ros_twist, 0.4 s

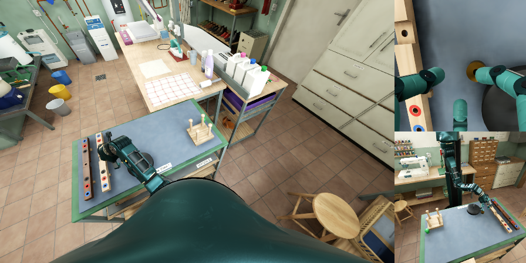R 409 413 78, 11 25 -96, -17 -95 -26, 43, tips 0 -30 152, 26 15 152, -26 15 152. Base. Camera 102 -3 744, 57 -3 -82, -5 -100 0

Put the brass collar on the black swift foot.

twist: {linear: {x: 0.020, y: -0.026, z: -0.017}, angular: {x: -0.61, y: -0.03, z: -0.32}}
gripper: {position: 0.043}
thumb: {thumb_x: 0.000, thumb_y: 0.000, thumb_z: 0.000}
index: {index_x: 0.000, index_y: 0.000, index_z: 0.000}
middle: {middle_x: 0.000, middle_y: 0.000, middle_z: 0.000}
cmd_vel: {linear: {x: 0.000, y: 0.000}, angular: {z: 0.000}}
